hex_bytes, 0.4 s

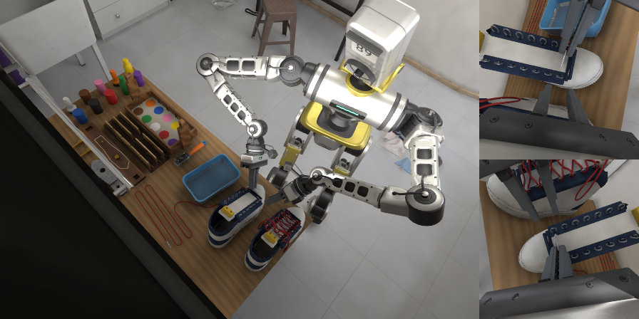R 99 988 443, -3 66 -75, -61 -61 -51, 3. L 163 990 388, -69 71 -12, 53 61 60, 28. Base. Camera 1859, 5 87 49, 100 -5 0

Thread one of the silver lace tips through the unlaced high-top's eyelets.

8027F487489D56B6D5FF9800800800800800800BE9800800800
